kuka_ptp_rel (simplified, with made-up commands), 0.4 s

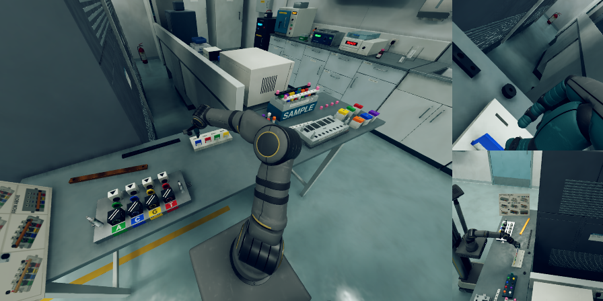R joints 49 34 62 93 -55 34 35, 604 -13 94, 9 0 -100, 100 -3 9, 7, tips 13 25 105, 13 53 105, 5 36 63. Torso joints 490. Base. Camera 12 122 584, 62 -31 -72, -45 -89 0

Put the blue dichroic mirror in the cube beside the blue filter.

PTP_REL {A1 -2.35, A2 1.22, A3 -4.44, A4 2.57, A5 -3.52, A6 -5.02, A7 3.48}
GRIP(2.3)
SET_thumb({thumb_x -0.1, thumb_y 5.0, thumb_z 0.0})
SET_index({index_x 0.1, index_y -3.4, index_z -0.1})
